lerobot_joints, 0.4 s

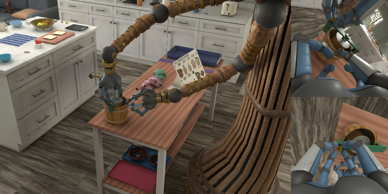R joints 9 72 -101 58 80 -71 -162, 779 16 828, 0 0 -100, -82 -57 0, 21, tips 0 -20 179, 21 0 179, 0 20 179, -21 0 179. L joints 77 -42 -57 92 52 -28 82, 683 -43 787, 92 -25 -31, 30 -8 95, 14, tips 0 0 179, 34 0 132, 0 -34 132, -34 0 132. Torso joints 416. Base. Camera 615 1502 1714, -2 -87 -50, -100 1 2
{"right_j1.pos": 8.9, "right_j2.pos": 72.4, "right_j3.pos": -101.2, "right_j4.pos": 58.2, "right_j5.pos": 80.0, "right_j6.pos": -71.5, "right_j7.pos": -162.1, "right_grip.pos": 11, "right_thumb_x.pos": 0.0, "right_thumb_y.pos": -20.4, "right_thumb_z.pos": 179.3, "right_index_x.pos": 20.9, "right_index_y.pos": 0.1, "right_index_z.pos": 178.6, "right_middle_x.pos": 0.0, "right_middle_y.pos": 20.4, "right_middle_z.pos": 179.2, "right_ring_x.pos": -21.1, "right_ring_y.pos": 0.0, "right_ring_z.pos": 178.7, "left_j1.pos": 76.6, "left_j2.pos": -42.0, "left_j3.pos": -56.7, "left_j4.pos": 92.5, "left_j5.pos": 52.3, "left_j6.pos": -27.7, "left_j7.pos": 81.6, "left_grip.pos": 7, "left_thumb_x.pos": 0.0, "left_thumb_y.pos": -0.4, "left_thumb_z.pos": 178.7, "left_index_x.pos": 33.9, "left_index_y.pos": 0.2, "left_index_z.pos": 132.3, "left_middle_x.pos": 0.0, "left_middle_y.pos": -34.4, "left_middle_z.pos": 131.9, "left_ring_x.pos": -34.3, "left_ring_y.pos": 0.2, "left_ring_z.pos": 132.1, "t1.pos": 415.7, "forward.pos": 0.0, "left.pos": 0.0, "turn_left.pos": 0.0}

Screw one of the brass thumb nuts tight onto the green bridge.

{"right_j1.pos": 9.3, "right_j2.pos": 67.9, "right_j3.pos": -92.6, "right_j4.pos": 57.8, "right_j5.pos": 72.1, "right_j6.pos": -76.3, "right_j7.pos": -136.4, "right_grip.pos": 0, "right_thumb_x.pos": 0.0, "right_thumb_y.pos": -9.8, "right_thumb_z.pos": 172.3, "right_index_x.pos": 5.2, "right_index_y.pos": 0.0, "right_index_z.pos": 170.5, "right_middle_x.pos": 0.0, "right_middle_y.pos": 4.0, "right_middle_z.pos": 169.8, "right_ring_x.pos": -4.7, "right_ring_y.pos": 0.1, "right_ring_z.pos": 169.7, "left_j1.pos": 76.7, "left_j2.pos": -41.9, "left_j3.pos": -56.7, "left_j4.pos": 92.3, "left_j5.pos": 52.3, "left_j6.pos": -27.7, "left_j7.pos": 81.6, "left_grip.pos": 6, "left_thumb_x.pos": 0.0, "left_thumb_y.pos": -2.5, "left_thumb_z.pos": 177.0, "left_index_x.pos": 33.6, "left_index_y.pos": 0.3, "left_index_z.pos": 132.9, "left_middle_x.pos": 0.1, "left_middle_y.pos": -34.5, "left_middle_z.pos": 131.8, "left_ring_x.pos": -34.4, "left_ring_y.pos": 0.2, "left_ring_z.pos": 132.0, "t1.pos": 415.8, "forward.pos": 0.1, "left.pos": 0.2, "turn_left.pos": 0.0}
